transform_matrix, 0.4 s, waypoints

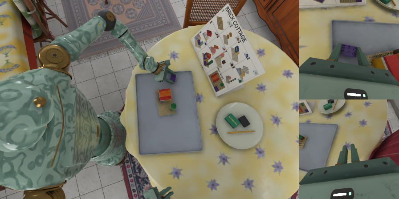R 468 -293 159, 72 26 -64, 35 -94 1, 12. L 559 304 28, 75 -22 -63, -27 -96 1, 46. Base. Camera 384 -83 1039, 2 25 -97, 100 -6 1
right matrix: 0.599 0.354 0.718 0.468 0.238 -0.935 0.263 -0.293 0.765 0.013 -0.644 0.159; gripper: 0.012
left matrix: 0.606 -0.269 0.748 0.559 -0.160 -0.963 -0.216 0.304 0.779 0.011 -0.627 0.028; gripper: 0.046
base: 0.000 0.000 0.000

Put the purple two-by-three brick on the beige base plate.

right matrix: 0.599 0.354 0.718 0.468 0.238 -0.935 0.263 -0.293 0.764 0.013 -0.644 0.159
left matrix: 0.609 -0.269 0.746 0.558 -0.161 -0.963 -0.216 0.305 0.776 0.012 -0.630 0.029; gripper: 0.036
